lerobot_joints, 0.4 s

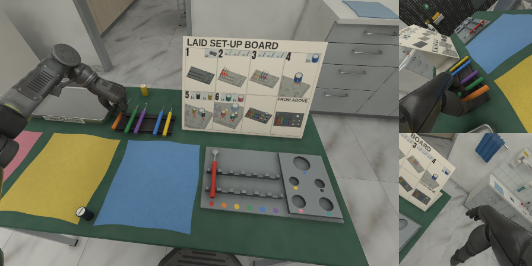R joints 22 101 0 108 95 -69 19, 410 -456 265, 0 0 -100, 100 0 0, 96, tips 15 -12 123, 21 106 124, 4 106 125, -13 107 122, -28 104 102. L joints 68 48 -56 59 106 -90 -84, 527 339 41, 0 -1 -100, 1 100 -1, 0, tips 15 -35 124, 16 -57 125, 7 -44 63, -10 -42 57, -22 -41 51. Torso joints 283. Base. Head 6 49. Camera 93 7 517, 62 7 -78, 10 -100 -1
{"right_j1.pos": 21.9, "right_j2.pos": 101.5, "right_j3.pos": -0.2, "right_j4.pos": 108.2, "right_j5.pos": 95.1, "right_j6.pos": -69.2, "right_j7.pos": 19.2, "right_grip.pos": 100, "right_thumb_x.pos": 14.9, "right_thumb_y.pos": -12.0, "right_thumb_z.pos": 123.1, "right_index_x.pos": 21.1, "right_index_y.pos": 105.6, "right_index_z.pos": 124.2, "right_middle_x.pos": 3.9, "right_middle_y.pos": 106.3, "right_middle_z.pos": 125.3, "right_ring_x.pos": -12.5, "right_ring_y.pos": 106.7, "right_ring_z.pos": 121.6, "right_little_x.pos": -28.2, "right_little_y.pos": 104.4, "right_little_z.pos": 102.2, "left_j1.pos": 67.9, "left_j2.pos": 47.8, "left_j3.pos": -56.2, "left_j4.pos": 58.8, "left_j5.pos": 105.5, "left_j6.pos": -89.9, "left_j7.pos": -84.1, "left_grip.pos": 0, "left_thumb_x.pos": 14.9, "left_thumb_y.pos": -35.1, "left_thumb_z.pos": 124.2, "left_index_x.pos": 16.2, "left_index_y.pos": -56.5, "left_index_z.pos": 125.3, "left_middle_x.pos": 6.8, "left_middle_y.pos": -44.3, "left_middle_z.pos": 63.4, "left_ring_x.pos": -10.4, "left_ring_y.pos": -41.7, "left_ring_z.pos": 56.7, "left_little_x.pos": -21.7, "left_little_y.pos": -41.5, "left_little_z.pos": 51.3, "t1.pos": 282.6, "forward.pos": 0.0, "left.pos": 0.0, "turn_left.pos": 0.0, "pan.pos": 5.6, "tilt.pos": 48.7}

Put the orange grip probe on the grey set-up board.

{"right_j1.pos": 21.9, "right_j2.pos": 101.5, "right_j3.pos": -0.2, "right_j4.pos": 108.2, "right_j5.pos": 95.1, "right_j6.pos": -69.2, "right_j7.pos": 19.2, "right_grip.pos": 100, "right_thumb_x.pos": 14.9, "right_thumb_y.pos": -12.0, "right_thumb_z.pos": 123.1, "right_index_x.pos": 21.1, "right_index_y.pos": 105.6, "right_index_z.pos": 124.3, "right_middle_x.pos": 3.9, "right_middle_y.pos": 106.3, "right_middle_z.pos": 125.3, "right_ring_x.pos": -12.6, "right_ring_y.pos": 106.7, "right_ring_z.pos": 121.6, "right_little_x.pos": -28.2, "right_little_y.pos": 104.3, "right_little_z.pos": 102.2, "left_j1.pos": 67.5, "left_j2.pos": 49.9, "left_j3.pos": -55.5, "left_j4.pos": 63.4, "left_j5.pos": 106.2, "left_j6.pos": -90.0, "left_j7.pos": -81.2, "left_grip.pos": 0, "left_thumb_x.pos": 15.9, "left_thumb_y.pos": -46.5, "left_thumb_z.pos": 120.7, "left_index_x.pos": 18.0, "left_index_y.pos": -45.2, "left_index_z.pos": 121.4, "left_middle_x.pos": 6.8, "left_middle_y.pos": -45.3, "left_middle_z.pos": 62.5, "left_ring_x.pos": -10.6, "left_ring_y.pos": -41.9, "left_ring_z.pos": 56.6, "left_little_x.pos": -21.3, "left_little_y.pos": -41.5, "left_little_z.pos": 51.2, "t1.pos": 282.6, "forward.pos": -0.1, "left.pos": 0.1, "turn_left.pos": 0.0, "pan.pos": 5.8, "tilt.pos": 48.6}
